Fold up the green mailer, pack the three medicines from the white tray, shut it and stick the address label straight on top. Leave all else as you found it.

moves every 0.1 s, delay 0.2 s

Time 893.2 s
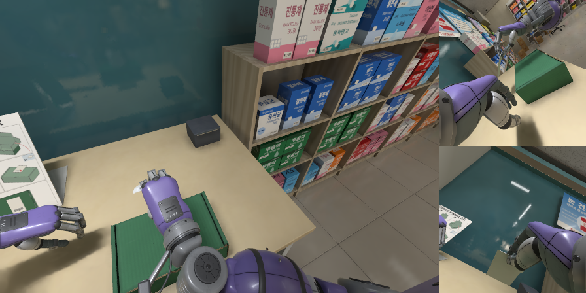C542 R460588316450552569478415548000t515541624i521552625m504552625r488551620e562602266 L413612298516597519420524445022t515471625i521435625m504434626r488434621e379550211 E483542

B476495500
hold
hold
hold
hold
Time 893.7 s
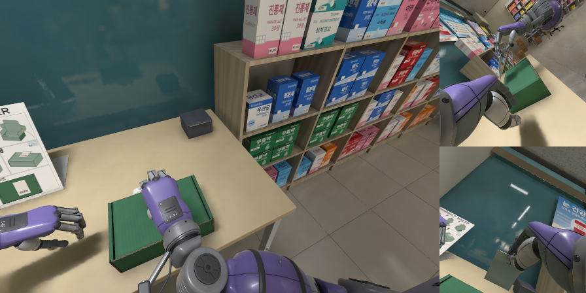C542 R460588316449552569478415548000t515541624i521552625m504552625r488551620e563602264 L413612298516597520420524445022t515471625i521435625m504434626r488434621e380550209 E483542

hold
hold
hold
E501500
E515509
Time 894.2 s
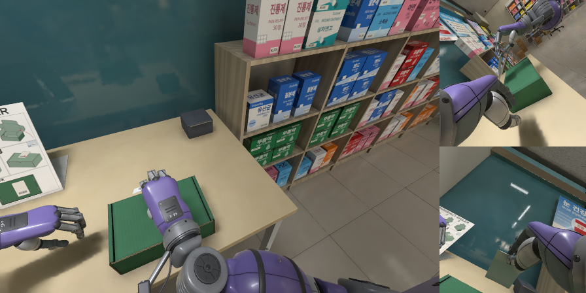C542 R460588316450552569478415548000t515541624i521552625m504552625r488551620e563602263 L413612298516597519420524445022t515471625i521435625m504434626r488434621e381550208 E483542

E541527
E572549
E592563
E592563
E569547
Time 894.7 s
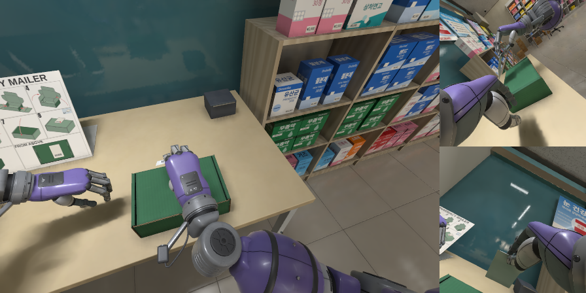C549 R476586323463552577487415551000t515541624i521552625m504552625r488551620e568599253 L427610314519597516412524460022t515471625i521435625m504434626r488434621e379548232 E494549

hold
hold
hold
hold
hold
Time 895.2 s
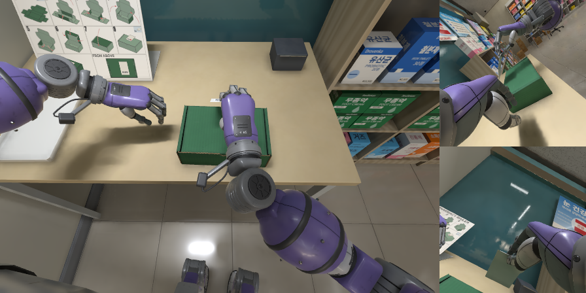C560 R504583330486552584502415553000t515541624i521552625m504552625r488551620e572596236 L454607335523597510404524487022t515471625i521435625m504434626r488434621e384544270 E510560

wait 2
Lt506498500i500494501m500499500
Lt531484496i501474501m500483504r499494502
Lt547466483i503446490m500461504r498474503
Lt542450467i505437476m500433489r496445494
Lt515445457i504454474m501432472r496436479
Lt494458466i502477482r497453475
